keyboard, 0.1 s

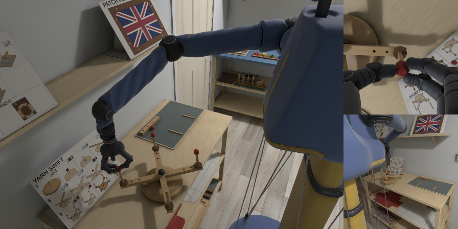R -302 930 869, 6 100 -1, -98 5 -19, 13, tips 0 -19 158, 15 18 161, -15 15 160. Base. Camera 1112, -2 58 82, 100 4 0

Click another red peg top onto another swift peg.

> d3 r4 w1 j1 x13 thumb 0 -2 1 index 0 2 2 middle 0 1 1
